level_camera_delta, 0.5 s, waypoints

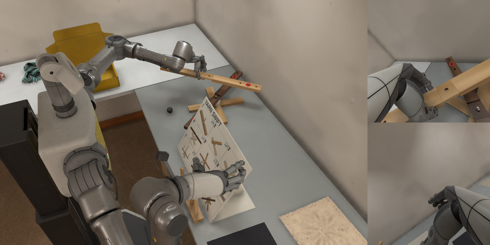R 52 669 545, 26 43 87, 96 0 -29, 104, tips 9 -10 133, 25 112 135, 7 113 135, -11 113 131. L 34 958 1374, 14 99 -2, -37 4 -93, 34, tips 14 -24 134, 25 -73 135, 7 -74 135, -11 -74 131. Base. Camera 1125, -4 69 73, 100 6 0

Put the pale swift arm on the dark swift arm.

R500500500 L537566458500523497485t505457483i497523492m500513496r500505499 B500500500
